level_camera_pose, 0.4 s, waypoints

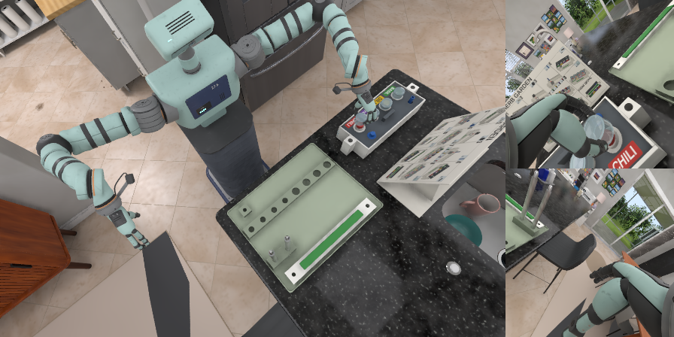R -435 714 151, 0 100 0, 44 -1 -90, 81, tips 13 -10 103, 18 89 104, 3 90 105. L 307 839 578, -1 100 0, -62 0 78, 35, tips 12 -13 104, 20 -61 105, 5 -61 105. Base. Camera 1904, -12 90 42, 99 13 0
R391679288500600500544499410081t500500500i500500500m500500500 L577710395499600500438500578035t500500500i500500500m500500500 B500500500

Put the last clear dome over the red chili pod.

L579714396499600500437500578021t501488498i499505499m500506498
